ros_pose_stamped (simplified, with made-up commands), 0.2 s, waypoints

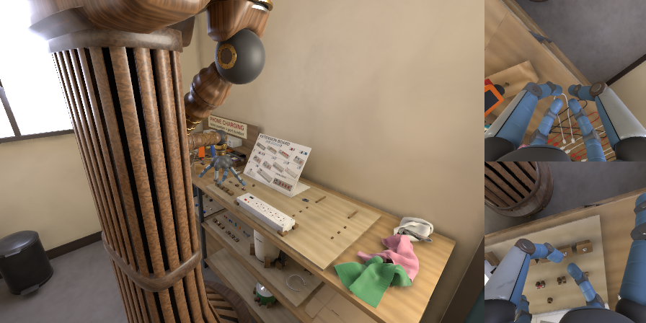R 469 226 55, 0 0 -100, 95 30 0, 18, tips 0 -19 163, 146 0 157, 0 19 164, -144 0 160. L 495 653 129, 0 0 -100, -98 18 0, 24, tips 0 22 179, 21 0 179, 0 -21 179, -22 0 179. Camera -393 -626 677, 72 58 -37, 63 -78 0
right_pose: {position: {x: 0.4692, y: 0.2264, z: 0.0550}, orientation: {x: -0.590, y: -0.807, z: 0.002, w: 0.000}}
right_gripper: {position: 0.0184}
right_thumb: {thumb_x: 0.0000, thumb_y: -0.0194, thumb_z: 0.1632}
right_index: {index_x: 0.1458, index_y: -0.0002, index_z: 0.1572}
right_middle: {middle_x: 0.0004, middle_y: 0.0185, middle_z: 0.1635}
right_ring: {ring_x: -0.1436, ring_y: -0.0003, ring_z: 0.1597}
left_pose: {position: {x: 0.4948, y: 0.6532, z: 0.1294}, orientation: {x: 0.641, y: -0.767, z: -0.001, w: 0.000}}
left_gripper: {position: 0.0235}
left_thumb: {thumb_x: 0.0000, thumb_y: 0.0217, thumb_z: 0.1791}
left_index: {index_x: 0.0212, index_y: -0.0001, index_z: 0.1787}
left_middle: {middle_x: 0.0002, middle_y: -0.0215, middle_z: 0.1789}
left_ring: {ring_x: -0.0216, ring_y: 0.0001, ring_z: 0.1787}

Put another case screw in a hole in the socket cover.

right_pose: {position: {x: 0.4673, y: 0.2263, z: 0.0391}, orientation: {x: -0.590, y: -0.807, z: 0.001, w: 0.000}}
right_thumb: {thumb_x: 0.0000, thumb_y: -0.0190, thumb_z: 0.1631}
right_index: {index_x: 0.1459, index_y: -0.0002, index_z: 0.1572}
right_middle: {middle_x: 0.0003, middle_y: 0.0187, middle_z: 0.1635}
right_ring: {ring_x: -0.1464, ring_y: -0.0003, ring_z: 0.1574}
left_pose: {position: {x: 0.4947, y: 0.6531, z: 0.1296}, orientation: {x: 0.641, y: -0.767, z: -0.001, w: 0.000}}
left_gripper: {position: 0.0237}
left_index: {index_x: 0.0207, index_y: -0.0002, index_z: 0.1784}
left_middle: {middle_x: 0.0002, middle_y: -0.0216, middle_z: 0.1789}
left_ring: {ring_x: -0.0216, ring_y: 0.0000, ring_z: 0.1787}
